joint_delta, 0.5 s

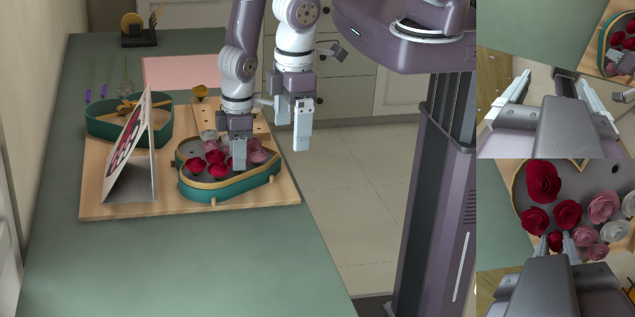R joints -37 61 27 78 1 15 36, 380 52 75, -1 0 -100, -1 -100 0, 30. L joints 13 18 32 122 0 9 -8, 316 251 240, -1 0 -100, 10 -100 0, 94. Torso joints 878. Base. Camera 585 1282 769, -14 -86 -48, -99 16 1

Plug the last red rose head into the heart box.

R498498502503486495515513 L500498500502500500500500 B500500500
